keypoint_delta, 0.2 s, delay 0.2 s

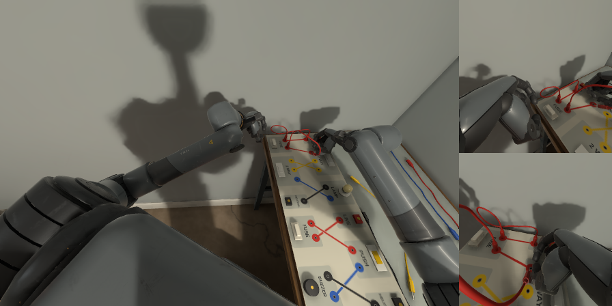R 319 531 425, -41 91 2, 19 7 98, 0, tips 18 37 106, 25 55 107, 6 44 69, -13 41 62. L 113 468 448, 54 83 -10, -18 0 -98, 10, tips 17 -28 107, 26 -65 109, 6 -43 75, -13 -40 67. Base. Head 28 52. Camera 1392, -1 79 61, 100 2 0

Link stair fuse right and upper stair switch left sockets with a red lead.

R500500500499500495501500505t499494502i501507501m500500506r500499505 L500500500501500505499500496t500500500i500500500m500500500r500500500 B500500500
